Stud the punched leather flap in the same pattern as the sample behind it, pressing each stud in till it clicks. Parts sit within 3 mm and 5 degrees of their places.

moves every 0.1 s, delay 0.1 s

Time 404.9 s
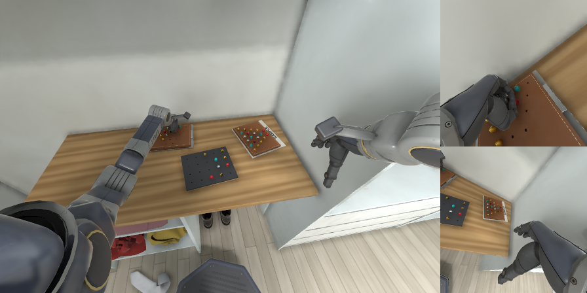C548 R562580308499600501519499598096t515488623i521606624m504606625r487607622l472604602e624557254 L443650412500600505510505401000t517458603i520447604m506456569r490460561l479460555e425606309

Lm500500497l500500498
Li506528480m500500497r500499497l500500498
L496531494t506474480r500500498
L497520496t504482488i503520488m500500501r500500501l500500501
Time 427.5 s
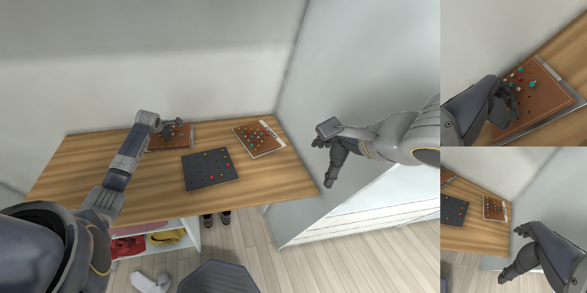C549 R562580307500600500519500598096t515488623i521606624m504606625r487607622l472604602e625557252 L437647395500600500511500401000t517460606i519449608m506456572r490460564l479461558e419613295

L508478503500498500500t500512501i498486500
L517482508500496500500r500500502
L528492514500494500500t500504499m500500501e512487522
L528503514500493500500
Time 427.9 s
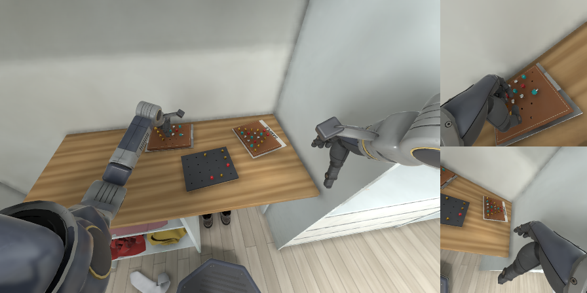C549 R562580307500600500519500598096t515488623i521606624m504606625r487607622l472604602e625557252 L441639397501600500515500401012t517472607i517434608m507456574r490460566l478461559e420610299

L519513509500495500500
L509516504
L503514500
L500509499
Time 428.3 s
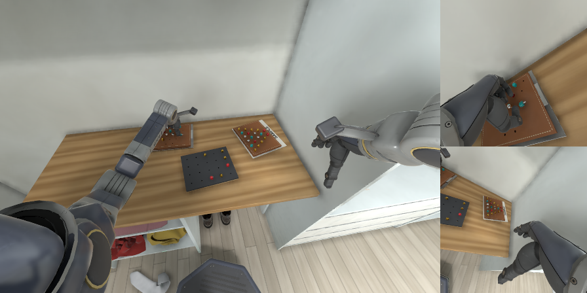C549 R562580307500600500519500598096t515488623i521606624m504606625r487607622l472604602e624557252 L450643401500600500522500402013t517473606i517433608m507456574r490460566l478461559e425608304

L499504499
hold
hold
hold
hold
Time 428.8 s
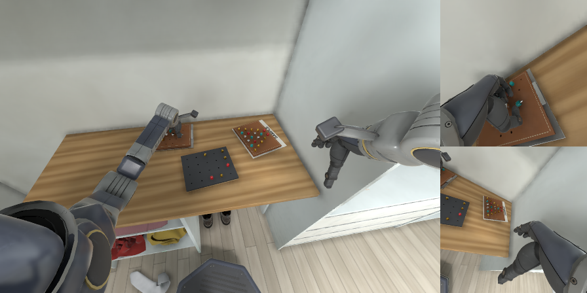C549 R562580307500600500519500598096t515488623i521606624m504606625r487607622l472604602e625557252 L450646401500600500522500402013t517473606i517433608m507456574r490460566l478461559e426609304

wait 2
L500503499
L499506499500499501500
L499509499
L500510499t500496500i500504500
L500509499t500495500i500505500
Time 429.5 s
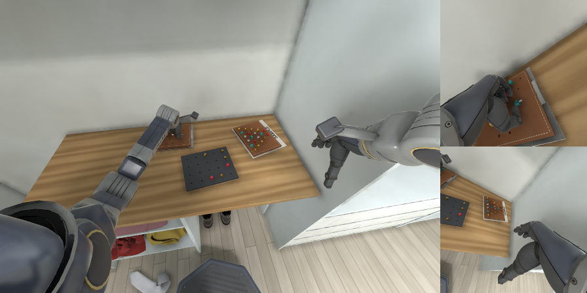C549 R562580307500600500519500598096t515488623i521606624m504606625r487607622l472604602e625557252 L450649402500600500523500403013t517473606i517433608m507456574r490460566l478461559e426609303

L500506499
L500503498i500505500
Lt500499500i501505500
Lt500498500i500505500
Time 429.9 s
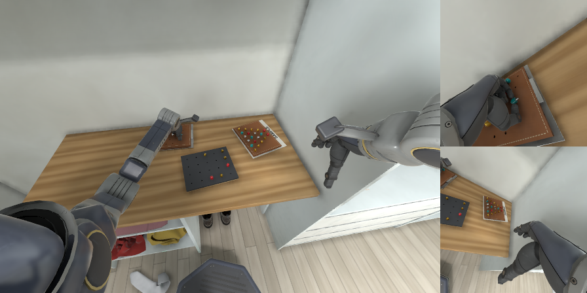C549 R562580307500600500519500598096t515488623i521606624m504606625r487607622l472604602e625557252 L450651401500600500522500403005t517468606i518439608m507456574r490460566l478461559e427610303

Lt500497500i500505500
Lt500500499i500501500
Lt501497498i501504498m500500498r500500498l501499499
Lt501493496i501507496m500500497r500500497l501499497
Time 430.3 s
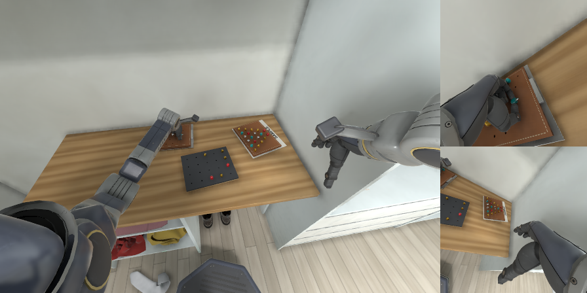C549 R562580307500600500519500598096t515488623i521606624m504606625r487607622l472604602e625557252 L450651402500600500523500403003t517467606i518442608m507456574r490460566l478461559e427610303

Lt501492496i501508495m500500497r500500497
Lt501491497i502509496m500500497r500500497l501500498
Lm500500497r500500497l501500498
L500498499m500500497r500500497l500500498
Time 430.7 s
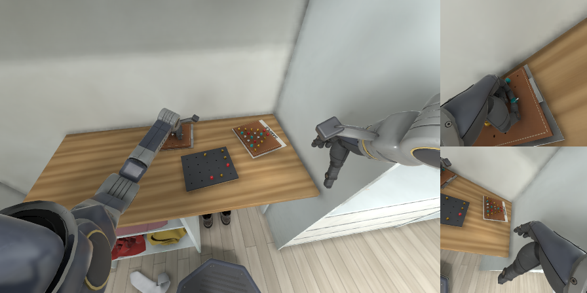C549 R562580307500600500519500598096t515488623i521606624m504606625r487607622l472604602e625557252 L450651401500600500523500403001t518466606i519443607m507456570r490460562l479460556e427610303

L500492499t501492496m500500497r500500497l500500498
L499484499
L497479496501498500500m500500497r500499497l500499498
L494480491500494500500
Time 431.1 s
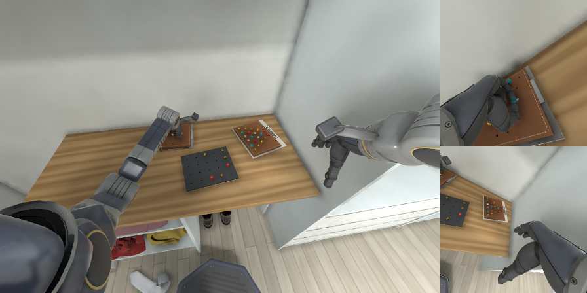C549 R562580307500600500519500598096t515488623i521606624m504606625r487607622l472604602e625557252 L450648401500600500523500403001t517466606i520443608m507456567r490460559l479460554e426609303

L491487487500489500500m500500497l500499498e495500498
L489494484500485500500
L488498481500482500500m500499498r500499499l500499499
L487499480500481500500
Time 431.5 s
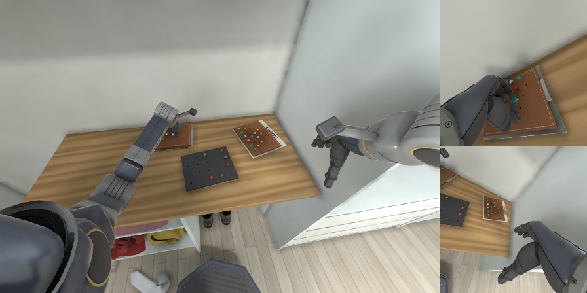C549 R562580307500600500519500598096t515488623i521606624m504606625r487607622l472604602e625557252 L446642395500600500541500409001t517465606i520443608m507456563r490459557l478459551e425611300

L487499479500481500500
L487499479499482500500r500498499
L486500480499482500500
L486500480500481500500
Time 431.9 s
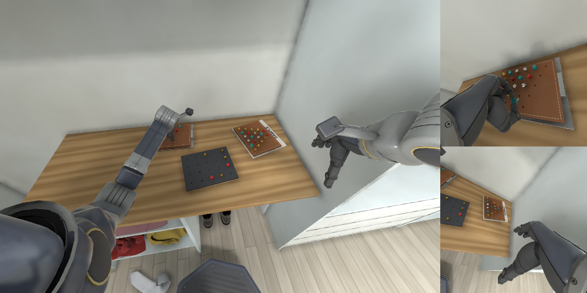C549 R562580307500600500519500598096t515488623i521606624m504606625r487607622l472604602e625557252 L441642388500600500563500422001t517465606i520443608m507455562r490458556l478458551e425614298

L487500479500481500500
L487500479499482500500
L487499480499482500500e500501497
L486499480500482500500e499501498
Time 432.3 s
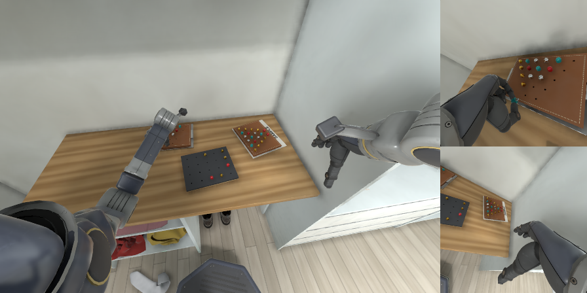C549 R562580307500600500519500598096t515488623i521606624m504606625r487607622l472604602e625557252 L434642378500600500584500446001t517465606i520443608m507455562r490457556l478458551e426617294

L486499480500482501500
L487500479499481500500
L487500480499481500500
L488502481500482500500
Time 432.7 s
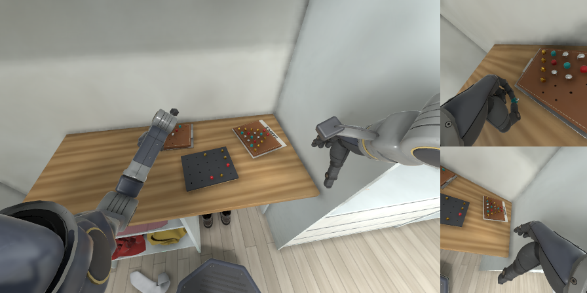C549 R562580307500600500519500598096t515488623i521606624m504606625r487607622l472604602e625557252 L427642369500600500596500473001t517465606i520443608m507455562r490457556l478458551e427618293

L489506483500484500500
L490512485500486500500
L494522490500492500500
L498528496
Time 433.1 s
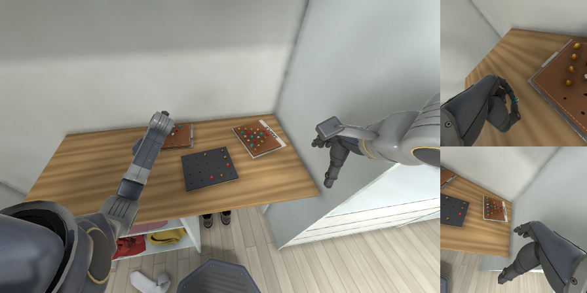C549 R562580307500600500519500598096t515488623i521606624m504606625r487607622l472604602e625557252 L423645363500600500600500494001t517465606i520443608m507455562r490457556l478458551e428620290

L500523498
L500515499
L500507499
L500502499t502494497i501507496
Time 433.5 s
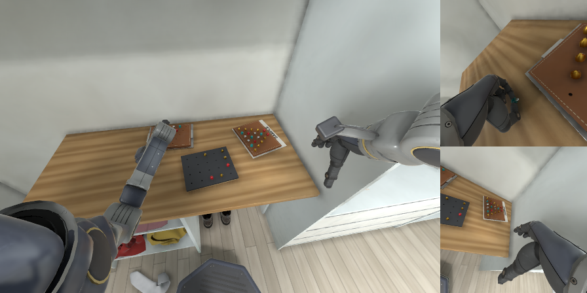C549 R562580307500600500519500598096t515488623i521606624m504606625r487607622l472604602e625557252 L422655362500600500600500496001t517465606i520443608m507455562r490457556l478458551e430623287

Lt501498499i500502499
Lt500501500i500499500
Lt499502500i499498500
Lt500504500i500497500
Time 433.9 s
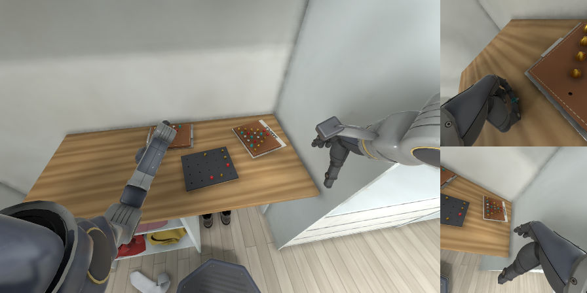C549 R562580307500600500519500598096t515488623i521606624m504606625r487607622l472604602e624557252 L422656362500600500600500496003t518466606i520442608m507455562r490457556l478458551e430623287

L499500499t500505500i500496500
Lt500507501i499490501m500501505r500502504l501502502
Lt500503501i498490501m500501506l500501503
Li498492500m500500507r500502507l501502506
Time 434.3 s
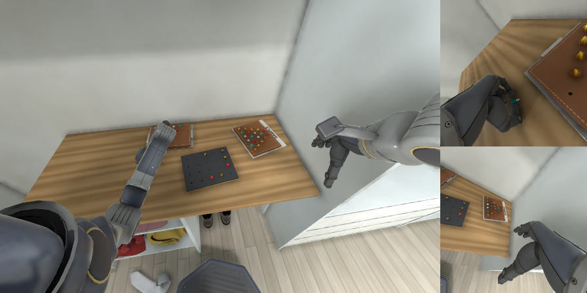C549 R562580307500600500519500598096t515488623i521606624m504606625r487607622l472604602e625557252 L422656362500600500600500496012t517473606i519436607m507456565r490458558l478459552e430623287

Li498495500m500500506r500500504
Li498497501m500500505r500500504l500500502
Lt500497499i500502500r500500503l500500503
Lt500493497i501507498m500500499r499500500l501500500
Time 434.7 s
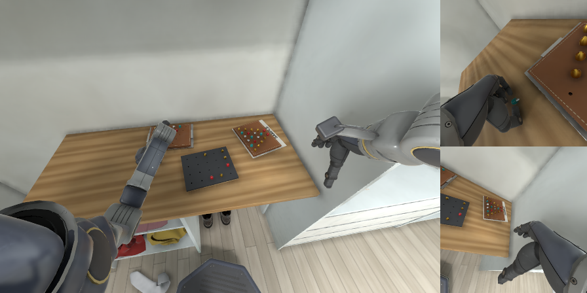C549 R562580307500600500519500598096t515488623i521606624m504606625r487607622l472604602e624557252 L422656362500600500600500496015t517473607i517430607m507456573r490459564l478460557e430623287

L500497500t501490496i502510496m500500497r500500497l501500498
L500492500i501508497m500500497r500500497e496496505
L500487499t499506502i499497502m499500502r500500502l500500502
L500486499t499509503m499500502r500500502l500500502
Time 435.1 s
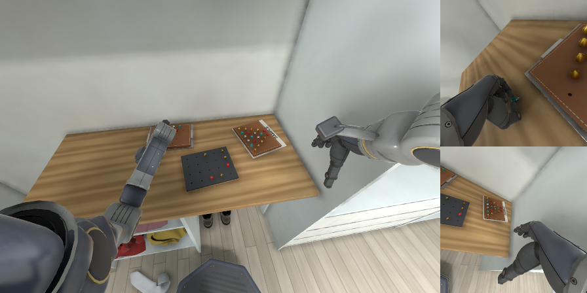C549 R562580307500600500519500598096t515488623i521606624m504606625r487607622l472604602e625557252 L422653362500600500600500496001t518463603i519439604m507456570r490459562l479460556e428622288

L504489499i499495503m500500502r500500502
L508494499t500503501m500500502r500500502l500500502
L506497499
hold
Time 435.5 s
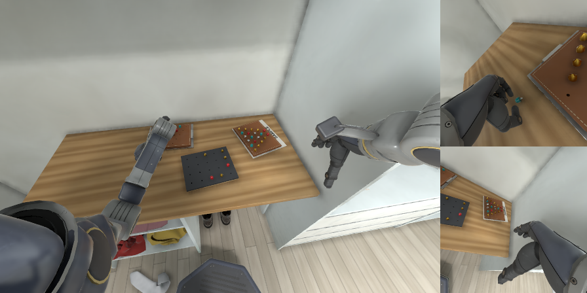C549 R562580307500600500519500598096t515488623i521606624m504606625r487607622l472604602e625557252 L424650362500600500600500496012t517472606i517434608m506456573r490459565l479461558e429621289

L500499499
hold
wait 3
L500492499
L500484499
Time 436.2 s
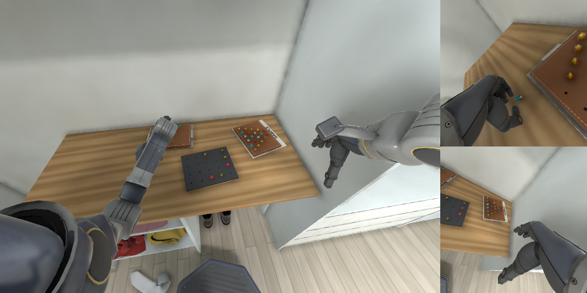C549 R562580307500600500519500598096t515488623i521606624m504606625r487607622l472604602e625557252 L425649362500600500600500496013t517473606i517433608m506457574r490459566l479461560e429621289

L499478500499501500500
L499476500499503501500e515501507
L499483499498508501500e523507500
L500493498496514502500e511506496
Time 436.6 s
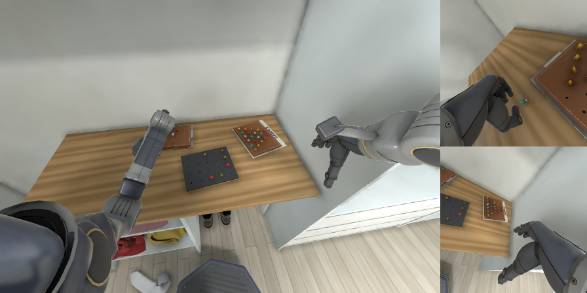C549 R562580307500600500519500598096t515488623i521606624m504606625r487607622l472604602e625557252 L425640362499600499600500492013t517473606i517433608m506457574r490459566l479461560e434621291

L499497499495517503500e499503495
L499498500495518502500
L499498500496518502500
L499499500496518502500
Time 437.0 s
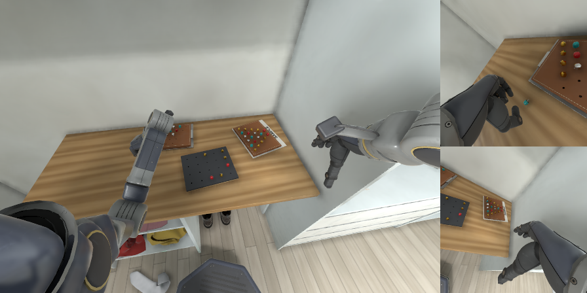C549 R562580307500600500519500598096t515488623i521606624m504606625r487607622l472604602e625557252 L424638362495600492594502466013t517473606i517433608m506457574r490459566l479461560e432623289

L499499499495517502500
L499499499495517502500
L499500500496518502500
L499500500496518502500
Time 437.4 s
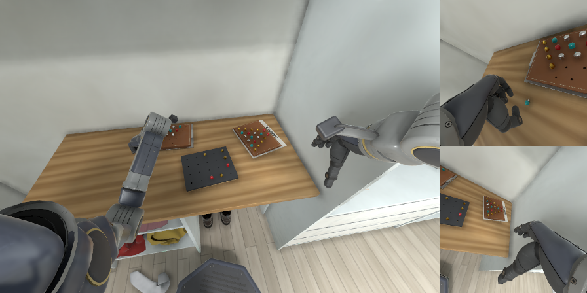C549 R562580307500600500519500598096t515488623i521606624m504606625r487607622l472604602e624557252 L424638362490599488584502445013t517473606i517433608m506457574r490459566l479461560e431624286

L499499500496517503500
L499499500496517503500
L500500499497518503500
L500500499498518504500
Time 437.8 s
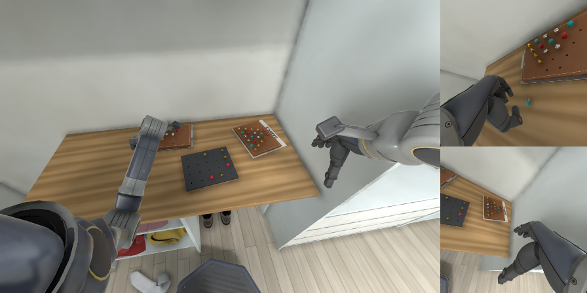C549 R562580307500600500519500598096t515488623i521606624m504606625r487607622l472604602e625557252 L423638362481597485565501424013t517473606i517433608m506457574r490459566l479461560e429625283

L500499499499517505500e495502489
L499499499499517505500
L499500499498518505500
L500499500498518505500
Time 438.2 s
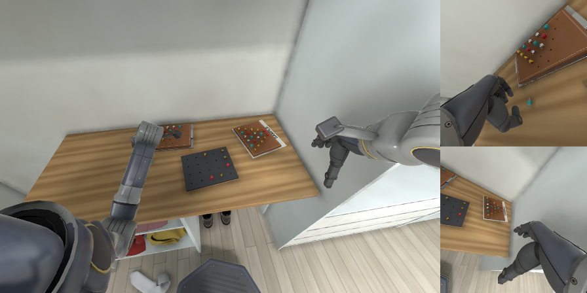C549 R562580307500600500519500598096t515488623i521606624m504606625r487607622l472604602e625557252 L423638362471595489542502409013t517473606i517433608m506457574r490459566l479461560e427626278

L500499500499517504500
L499500500499517504500
L499500499498518505500
L499499499498518505500
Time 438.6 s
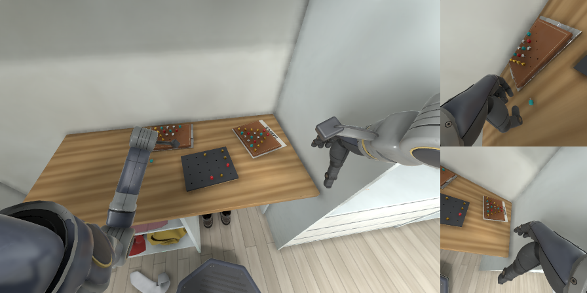C549 R562580307500600500519500598096t515488623i521606624m504606625r487607622l472604602e625557252 L422638363462592496516502401013t517473606i517433608m506457574r490459566l479461560e427628273

L500499499500517505500
L500500499501517505500
L499500499501518504500
L499499499502518504500
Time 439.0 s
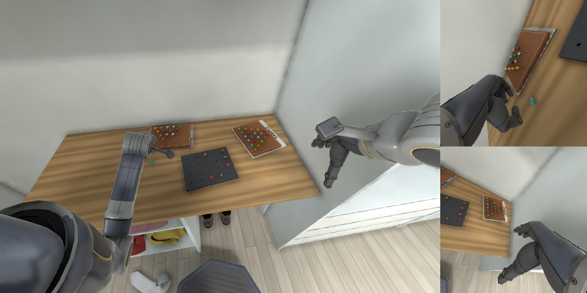C549 R562580308500600500519500598096t515488623i521606624m504606625r487607622l472604602e625557252 L422638363454589508485501401013t517473606i517433608m506457574r490459566l479461560e427630267

L500499499502518505500e500503487
L499500499502518505500
L499500499503517504500
L500499499503517504500
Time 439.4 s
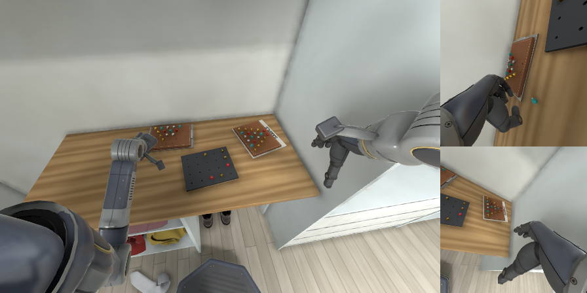C549 R562580308500600500519500598096t515488623i521606624m504606625r487607622l472604602e625557252 L422638364453585524458502409013t517473606i517433608m506457574r490459566l479461560e428631261

L500499499502518505500
L499500499502518505500
L499500498502518505500
L499500498502518504500
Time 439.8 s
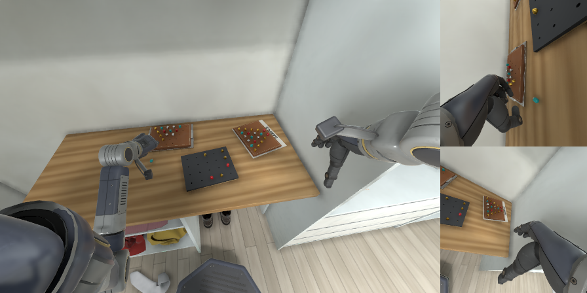C549 R562580308500600500519500598096t515488623i521606624m504606625r487607622l472604602e625557252 L422637365455581538437502422013t517473606i517433608m506457574r490459566l479461560e428631259

L499500499503518504500e490497495
L499500499504517503500
L498499499505517502500
L499499499505518501500
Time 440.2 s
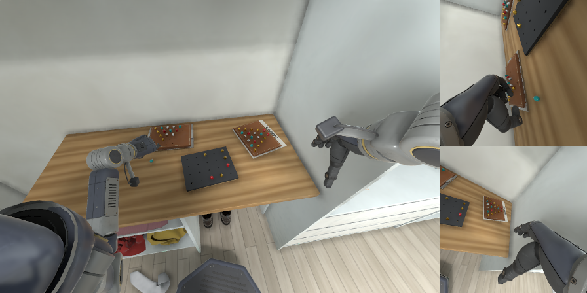C549 R562580308500600500519500598096t515488623i521606624m504606625r487607622l472604602e625557252 L422637365465575555417501445013t517473606i517433608m506457574r490459566l479461560e424630256

L499500498505518501500
L498500498505518502500
L499500499505518502500
L499500499505518502500
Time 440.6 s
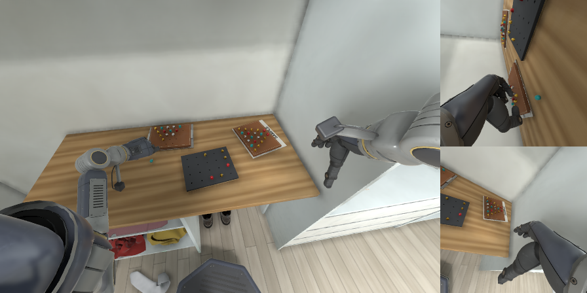C549 R562580308500600500519500598096t515488623i521606624m504606625r487607622l472604602e625557252 L422637365480570569405503470013t517473606i517433608m506457574r490459566l479461560e420628256

L499501499505518501500
L499502499505518501500
L499503499505517502500
L499504499504516502500
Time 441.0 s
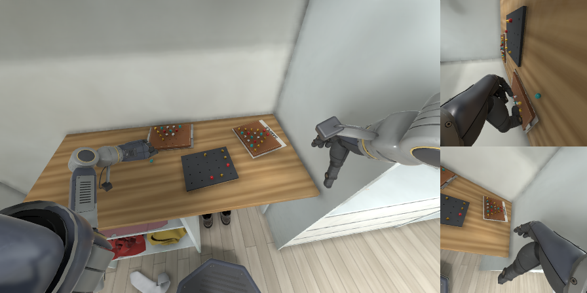C549 R562580308500600500519500598096t515488623i521606624m504606625r487607622l472604602e625557252 L422638366499564577400502497013t517473606i517433608m506457574r490459566l479461560e414625259

L499513500503511501500
L500523500e501501500
L501523499
L501517499
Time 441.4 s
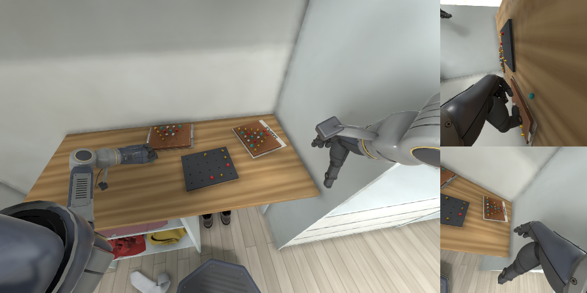C549 R562580308500600500519500598096t515488623i521606624m504606625r487607622l472604602e625557252 L423645366509561579401501510013t517473606i517433608m506457574r490459566l479461560e413624260

L501509499
hold
hold
hold
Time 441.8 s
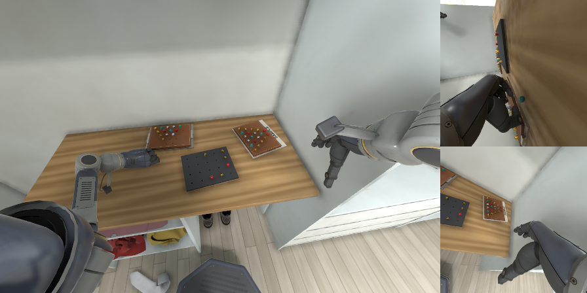C549 R562580308500600500519500598096t515488623i521606624m504606625r487607622l472604602e625557252 L423648366508561579401501510013t517473606i517433608m506457574r490459566l479461560e414625259

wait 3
L500502499
L500506499499500501500
L501508499
L501509499t500496500i500504500
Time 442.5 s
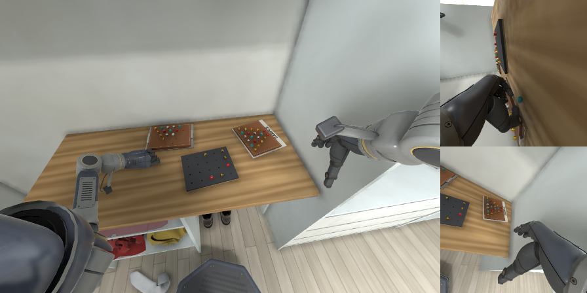C549 R562580308500600500519500598096t515488623i521606624m504606625r487607622l472604602e625557252 L423651366508562578401500510013t517473606i517433608m506457574r490459566l479461560e415625260

L500509499t500495500i500505500
L499507499i501505500
Li501505500
L500500499t500499500i501505500
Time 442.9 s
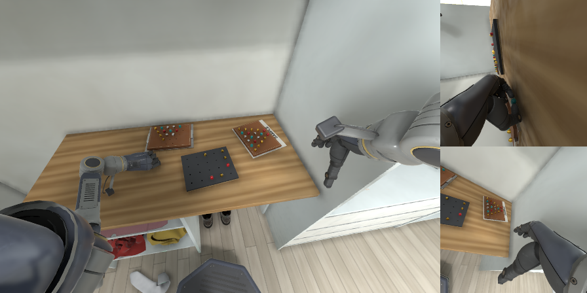C549 R562580308500600500519500598096t515488623i521606624m504606625r487607622l472604602e625557252 L423654366508562578401500510006t517468606i518438608m506457574r490459566l479461560e415626260

Lt500499500i500505500
Lt500497500i500506500
Lt500501500i500501499
Lt501498498i501504497m500500499r500500499l500500499
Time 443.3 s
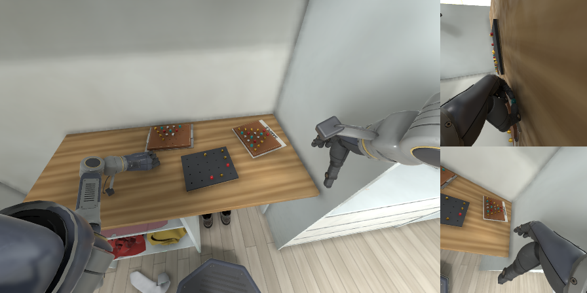C549 R562580308500600500519500598096t515488623i521606624m504606625r487607622l472604602e625557252 L423654366508562578401500510003t517467607i518442609m506457574r490459566l479461560e415626260

Lt501494496i501507495m500500497r500500497l500500497
Lt501494497i501506497l501500497
Lt500496499i501505498m500500497r500500497
Lt500495498i501506497m500500497r500500497l501499498
